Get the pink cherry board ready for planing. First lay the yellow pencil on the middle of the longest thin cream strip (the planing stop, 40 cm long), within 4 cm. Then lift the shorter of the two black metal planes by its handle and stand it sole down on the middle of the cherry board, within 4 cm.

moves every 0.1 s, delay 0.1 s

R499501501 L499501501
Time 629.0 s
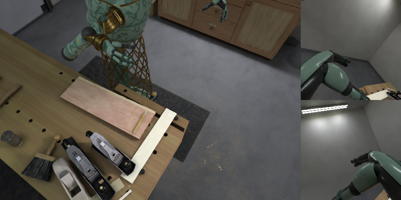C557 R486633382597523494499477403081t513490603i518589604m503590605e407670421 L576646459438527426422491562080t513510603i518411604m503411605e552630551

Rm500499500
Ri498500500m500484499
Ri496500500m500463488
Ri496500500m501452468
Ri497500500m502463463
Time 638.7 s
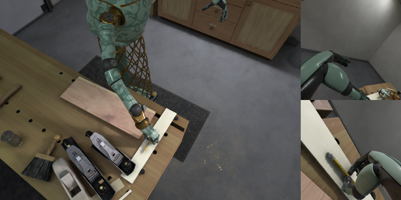C557 R503731334487597480585500447000t514528591i516543592m506537555e459661392 L576646459438527426422491562080t513510603i518411604m503411605e552630551

Ri501496498
hold
hold
hold
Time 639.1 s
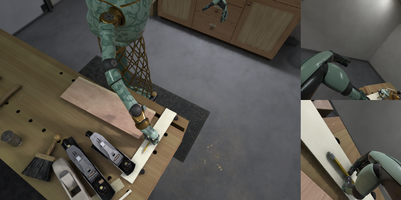C557 R503731334487597479585500447000t514528591i517543592m506537557e459661392 L576646459438527426422491562080t513510603i518411604m503411605e552630551

R499500503
R498500504
hold
hold
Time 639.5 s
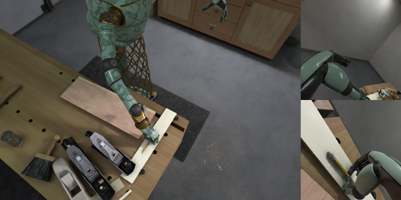C557 R502731335487597479585500447000t514528591i517543592m506537557e458660392 L576646459438527426422491562080t513510603i518411604m503411605e552630551

hold
Rt500502500i500498499
Rt500501500i500500501
Rt500498500i500502500
Rt500497500i500503500
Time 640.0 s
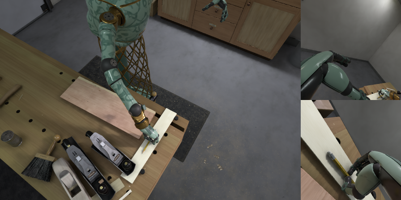C557 R502731335487597479585500447000t514528591i517543592m506537557e458660392 L576646460438527426422491562080t513510603i518411604m503411605e552630551

Rt500495500i500504500
R500500502t500492500i499512500m500500501
Rt499487501i498522499m500499503
Rt499483505i497532500m500499504
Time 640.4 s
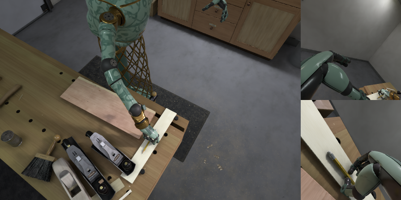C557 R502731335487597479585500447010t514521591i516550592m506537557e458660392 L576646459438527426422491562080t513510603i518411604m503411605e552630551

Rt499481509i496533502m500500504
Rt499482509i498515505
Rt498483507i499502505
Rt500483503i500494504m500500501
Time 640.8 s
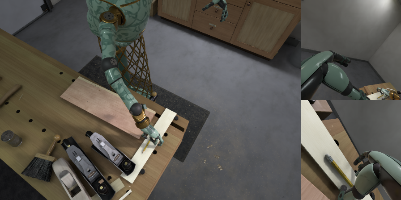C557 R504729335487597479585499447038t511509599i513582595m506537561e459660392 L576646460438527426422491562080t513510603i518411604m503411605e552630551

Rt501492500i500495502
R497502500t500503498
Rt500505497
Rt501507497
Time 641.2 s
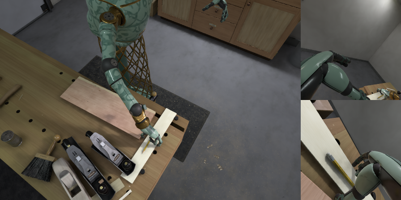C557 R503731335487597480585500447047t512497600i513577598m506537562e459660392 L576646459438527426422491562080t513510603i518411604m503411605e552630551

Rt501505497
R498497502t501503498i500498500
R498490502t501502499i500498501
R497486502497497497500i500498501e494486497
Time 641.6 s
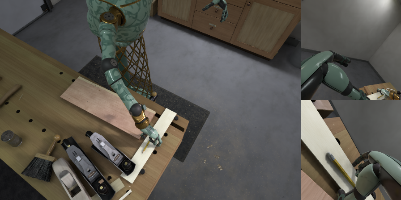C557 R502730335487597479585500447040t512504597i513576598m506537562e458658391 L576646459438527426422491562080t513510603i518411604m503411605e552630551

R495484502493493493500t500500501e483487498
R492483501489492490500t500499501
R490484500486493489500e481486500
R487485502485494489500i500501499e484486500
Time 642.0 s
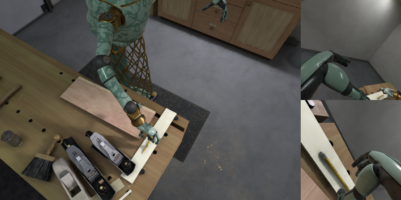C557 R500723334500594467588484456040t513504597i513575599m506537562e449652391 L576646459438527426422491562080t513510603i518411604m503411605e552630551

R478485503484499491500e481486502 Le502499496
R470486503482504494500e477488504 Le501499497
R461488504481509498500e472494507 Le501499497
R456491507482513501500
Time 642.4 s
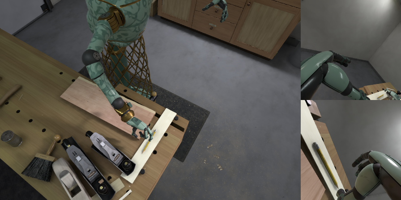C557 R490716333510582443585463462041t513503598i513576598m506537562e437648393 L576646459438527426422491562080t513510603i518411604m503411605e552629551

R457495510485515505500e476500508 Le501500498
R459499512489515508500e493492503 Le501500498
R458501515491516510500
R456502517492517512500
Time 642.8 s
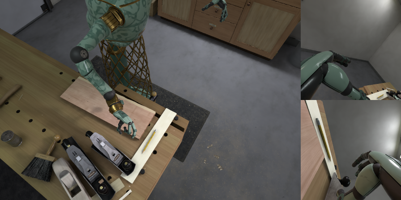C557 R471714337490568428579461452041t513503598i513576598m506537562e431646395 L575645459438527426422491562080t513510603i518411604m503411605e552630551

R458503519494516512500
R462504519495515511500
R470504515496512509500
R480503510498508506500
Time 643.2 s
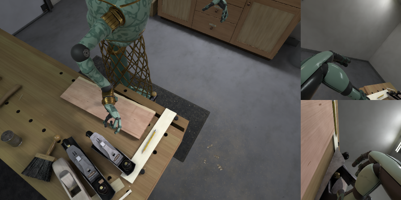C557 R452715345462558428571469437041t513503598i513576598m506537562e431646395 L576646459438527426422491562080t513510603i518411604m503411605e552629551

R490501506499504504500
hold
R500500501500501500500
hold
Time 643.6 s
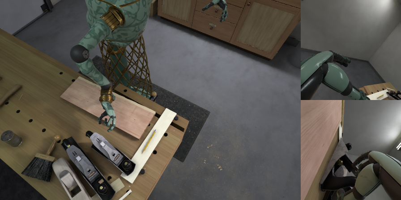C557 R448716347455555430569472434041t513503598i513576598m506537562e431646395 L576646459438527426422491562080t513510603i518411604m503411605e552629551

hold
Ri500501501m500500501
Rt500496503i501504504m499501511
Rt500492506i503509506m498511529
Rt501488506i504509506m498536540
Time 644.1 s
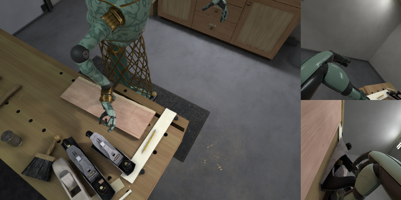C557 R448716347455555430569471433044t513501599i513579600m505536568e431646395 L576646459438527426422491562080t513510603i518411604m503411605e552629551

Rt502490503i504506503m499546532
Rt500494501i503503501m500543516
Ri502501500m500525503
Ri501503499m500512499
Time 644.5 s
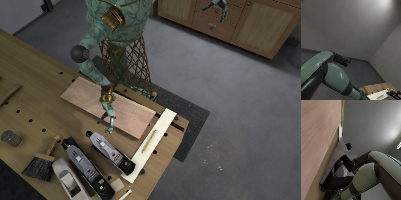C557 R448716347455555430569471433081t514490603i517586605m504583606e431646395 L576646459438527426422491562080t513510603i518411604m503411605e552629551

Ri501500500m500501499
R498501499t500508501i500490500m500490499
R496504496t500511501i500488501m500488500
R495505494t500508501m500494500
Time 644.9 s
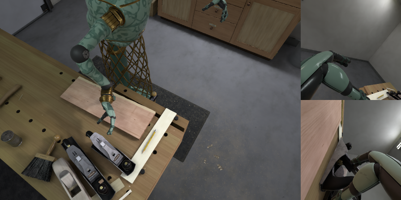C557 R448716346455555430569471433076t513493604i518582606m504583605e431647395 L576646459438527426422491562080t513510603i518411604m503411605e552629551

R494505493t499505500m500495500
R493505491t499501500i500501500m500499500
R491505489499500499500t500509501i500495500m500496500
R490504487498500498500t500503500i500499500m500499500
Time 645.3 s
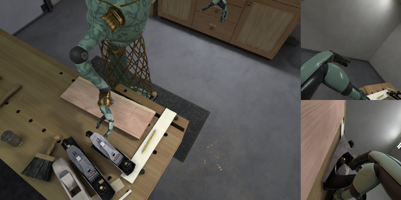C557 R445718342455555430569471433064t512500605i518577606m504577605e428650396 L576646459438527426422491562080t513510603i518411604m503411605e552629551

R489503485498500498500t500509500i500495500m500497500
R490502486498500498500t500499499i500502500m500500501
R491501489498500498500m500500501
R493501494m499500500
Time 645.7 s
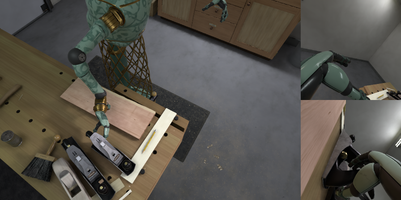C557 R441720335457555428568467434057t513506605i518574606m504577606e425654398 L576646459438527426422490562080t513510603i518411604m503411605e552629551

Rm499499499
Rm499498499
hold
Rm500498500
R499499502m500498500
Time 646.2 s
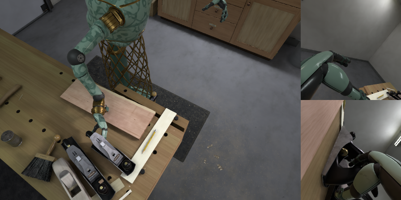C557 R440720334457555428568467434060t513504604i518576606m503577605e425654399 L576646459438527426422491562080t513510603i518411604m503411605e552630551

Rm500498500
hold
hold
Rm500497500e506498497
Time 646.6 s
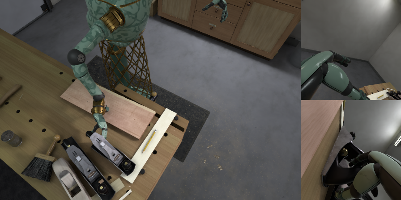C557 R440720334457555428568467434060t513504604i518576606m503577605e425654398 L576646459438527426422491562080t513510603i518411604m503411605e552630551

Re517493491 Le502501497
Re528490487
Re535492486
Re538495488
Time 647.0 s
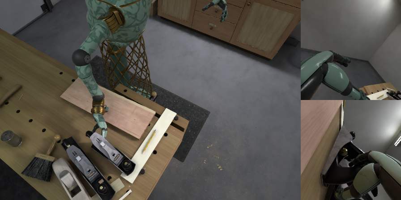C557 R440720334458555428568466435060t513504604i518576606m503576605e435650394 L576646459438527426422490562080t513510603i518411604m503411605e552630551

Re539498491
Rm500496500e539501494
Re540505497
R499500502e539510500
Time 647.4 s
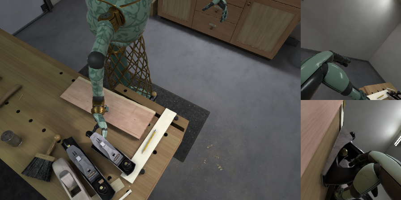C557 R440720334458555428568466435060t513504604i518576606m503576606e452651391 L576646459438527426422491562080t513510603i518411604m503411605e552630551

Rm500496499e537514503
Re535515506
Re534519509
Re532521512
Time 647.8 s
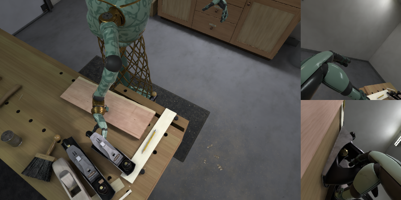C557 R440720334458555428568466435060t513504604i518576606m503576605e467658393 L576646459438527426422491562080t513510603i518411604m503411605e552630551

R499499502e524521512
Rm501497500e514512508
hold
hold
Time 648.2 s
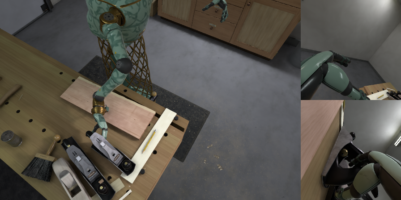C557 R440720334458555428568466435060t513504604i518576606m504576605e474664396 L576646459438527426422491562080t513510603i518411604m503411605e552630551

hold
R499499502499500500500t500502501
R499500502498500498500t500506500i500496500m499499500
R499500502497500497500m499500500
R499499502496500497500t500504500
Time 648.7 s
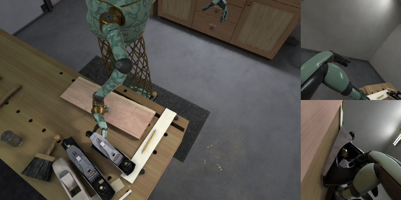C557 R440720334459554427567463435055t513508604i518573606m504577605e473664396 L576646459438527426422490562080t513510603i518411604m503411605e552630551

R499500502497500497500t500504500i500496500m499500500
R499500502498500498500t500505500i500496500
Ri500496500m499500500
Rt500504500i500499500
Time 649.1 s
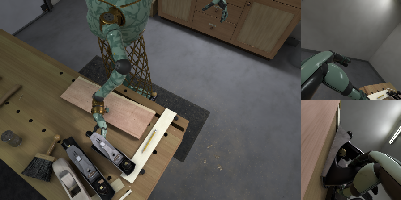C557 R440720334460553425566460436049t513513604i518570606m503578605e472665396 L576646459438527426422491562080t513510603i518411604m503411605e552630551

Rt500503500i500501500
Rt500503500
Rt500503500
Rt500503500i500501500
Rt500503500
Rt500503500
Rt500499500
Rt500508499i499494500m501496500
Rt501521494i499484498m501491499
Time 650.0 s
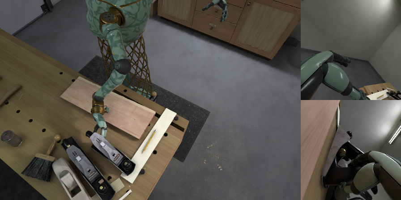C557 R440720334460553425566460436044t513518604i518572606m503578605e472665396 L576646459438527426422491562080t513510603i518411604m503411605e552630551

Rt503533487i499476495m501486498
Rt504532485i499476494m500487498
Rt506533484i499474493m500484497
Rt506532485
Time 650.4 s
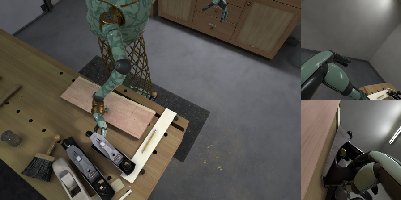C557 R440720334460553426566460436034t511524603i519567605m504575605e472665396 L576646459438527426422491562080t513510603i518411604m503411605e552630551

Rt507532485m500483497
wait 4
R500499501
Rt509532485
hold
hold
Rt504518494i498488498m499491499
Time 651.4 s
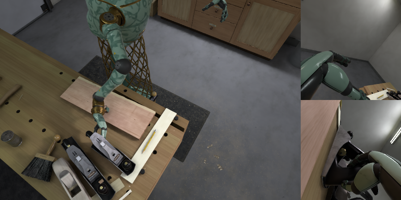C557 R440720334459554426566461436036t511523604i519566605m504576606e472665396 L576646459438527426422491562080t513510603i518411604m503411605e552630551

Rt499500500i499500500m499500500
Rt500499500i500501500m500502500
Rt500498500i500503500m500503500
Rt500498500i500504500m500504500
Rt501489500i500507500m500507500
Rt502484500i499507500m500504500
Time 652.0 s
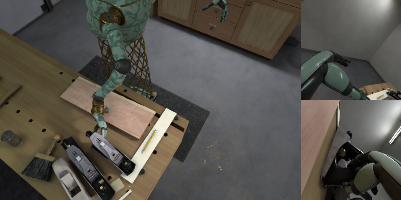C557 R440720334460553425566460436043t511520604i520570605m504580606e472665396 L576646459438527426422491562080t513510603i518411604m503411605e552630551

Rt502487500i499503500m500500499
Rt501493500i499499500m500496499
Ri499498500m500494499
Rm500493500
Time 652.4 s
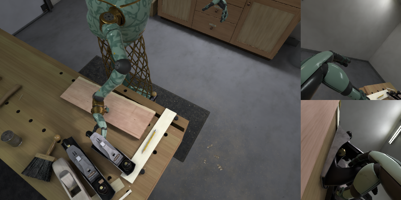C557 R440720334460553425566460436058t512506604i518573605m504579605e472665396 L576646459438527426422490562080t513510603i518411604m503411605e552630551

Rm500494500
R499500501m500494500
R499500500m499494500
R500499499
hold
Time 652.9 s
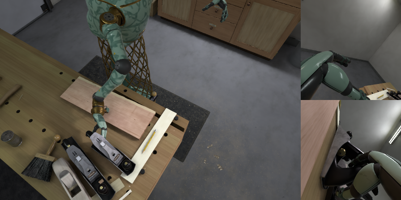C557 R440720333460553425566460436055t512506604i518573605m504573605e472665396 L576646459438527426422491562080t513510603i518411604m503411605e552630551

R499500501m500498500
hold
hold
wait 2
Rt501506500i500495500m500499500
